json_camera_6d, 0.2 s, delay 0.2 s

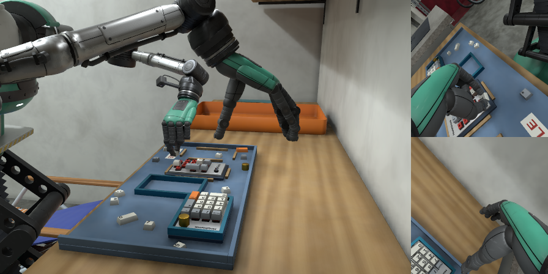R 82 -8 599, 1 96 27, 100 -2 4, 96, tips 15 -12 123, 21 106 124, 4 106 125, -13 107 122, -28 104 102. L -83 34 951, 0 96 27, 40 -24 88, 1, tips 15 -35 124, 16 -59 125, 6 -44 68, -10 -40 60, -21 -40 54. Base. Camera 347, -1 -96 -27
{"right": {"position": [0.082, -0.008, 0.599], "rotation": [-0.046, -0.265, 0.963, 0.999, -0.018, 0.043], "gripper": 0.096, "thumb": [0.015, -0.012, 0.123], "index": [0.021, 0.106, 0.124], "middle": [0.004, 0.106, 0.125], "ring": [-0.013, 0.107, 0.122], "little": [-0.028, 0.104, 0.102]}, "left": {"position": [-0.083, 0.034, 0.951], "rotation": [-0.916, -0.105, 0.386, 0.400, -0.243, 0.883], "gripper": 0.001, "thumb": [0.015, -0.035, 0.124], "index": [0.016, -0.059, 0.125], "middle": [0.006, -0.044, 0.068], "ring": [-0.010, -0.040, 0.060], "little": [-0.021, -0.040, 0.054]}, "base": [0.000, 0.000, 0.000]}

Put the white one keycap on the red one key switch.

{"right": {"position": [0.082, -0.008, 0.599], "rotation": [-0.046, -0.265, 0.963, 0.999, -0.017, 0.043], "gripper": 0.096, "thumb": [0.015, -0.012, 0.123], "index": [0.021, 0.106, 0.124], "middle": [0.004, 0.106, 0.125], "ring": [-0.013, 0.107, 0.122], "little": [-0.028, 0.104, 0.102]}, "left": {"position": [-0.049, 0.032, 0.942], "rotation": [-0.978, -0.052, 0.201, 0.207, -0.261, 0.943], "gripper": 0.000, "thumb": [0.016, -0.048, 0.119], "index": [0.018, -0.047, 0.120], "middle": [0.006, -0.044, 0.064], "ring": [-0.010, -0.041, 0.057], "little": [-0.021, -0.041, 0.052]}, "base": [0.000, 0.000, 0.000]}
